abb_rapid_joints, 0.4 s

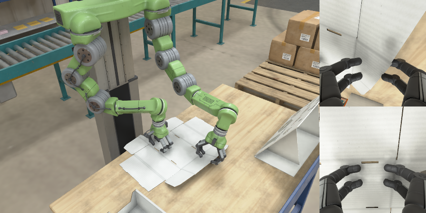R joints -31 -39 60 79 136 125 -13, 334 -43 821, 0 0 -100, -100 -1 0, 47, tips 18 -32 131, 18 31 130, -18 31 131, -18 -31 131. L joints -7 25 22 49 159 123 -14, 576 41 848, -11 -35 -93, 94 28 -21, 46, tips 18 32 131, 18 -30 130, -18 -30 130, -18 28 129. Torso joints 742. Base. Camera 1193 -727 1839, -64 52 -57, 66 75 -5
T_ROB_R: MoveAbsJ [-31.4,-38.9,59.9,79.4,136.5,124.7,-12.6], vmax, fine, tool0;
T_ROB_R: g_MoveTo 46.9;
T_ROB_R: Set_thumb [18.4,-31.8,130.9];
T_ROB_R: Set_index [18.4,31.1,130.5];
T_ROB_R: Set_middle [-18.4,31.3,130.6];
T_ROB_R: Set_ring [-18.4,-31.2,130.6];
T_ROB_L: MoveAbsJ [-7.4,25.1,21.5,49.4,159.0,122.8,-13.6], vmax, fine, tool0;
T_ROB_L: g_MoveTo 46.3;
T_ROB_L: Set_thumb [18.4,31.9,131.0];
T_ROB_L: Set_index [18.4,-30.4,130.5];
T_ROB_L: Set_middle [-18.4,-30.4,130.5];
T_ROB_L: Set_ring [-18.4,27.5,129.4];
Set_torso [741.7];
Set_base [0.0,0.0,0.0];

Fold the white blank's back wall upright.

T_ROB_R: MoveAbsJ [-31.5,-38.3,58.3,79.0,137.4,122.9,-11.1], vmax, fine, tool0;
T_ROB_R: g_MoveTo 51.5;
T_ROB_R: Set_thumb [18.4,-30.7,131.0];
T_ROB_R: Set_index [18.4,36.6,134.1];
T_ROB_R: Set_middle [-18.4,36.6,134.2];
T_ROB_R: Set_ring [-18.4,-36.9,133.3];
T_ROB_L: MoveAbsJ [-15.4,17.7,34.4,52.1,129.1,145.6,-24.9], vmax, fine, tool0;
T_ROB_L: g_MoveTo 43.7;
T_ROB_L: Set_thumb [18.4,28.6,129.6];
T_ROB_L: Set_index [18.4,-30.6,130.6];
T_ROB_L: Set_middle [-18.4,-30.6,130.6];
T_ROB_L: Set_ring [-18.4,24.4,129.1];
Set_base [-0.2,0.1,0.0];
